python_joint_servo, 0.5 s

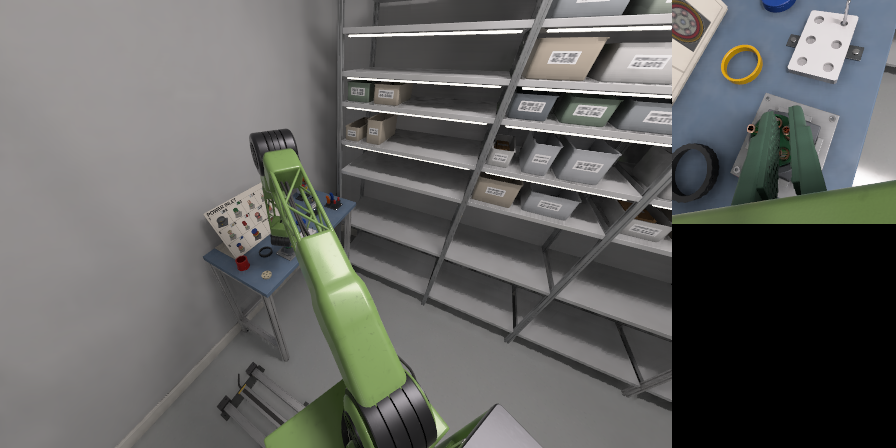R joints 6 60 109 -148 37 -8, 962 -165 86, 62 -38 -68, -52 -85 0, 11. Torso joints 865. Base. Camera 13 148 939, 66 -43 -61, -54 -84 0
arm.servo_j([0.097, 1.042, 1.902, -2.584, 0.646, -0.142])
arm.gripper.move(0.011)
torso.move(0.865)
base.move(0.000, 0.000, 0.000)

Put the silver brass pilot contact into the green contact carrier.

arm.servo_j([0.161, 1.027, 1.815, -2.523, 0.559, -0.236])
arm.gripper.move(0.024)
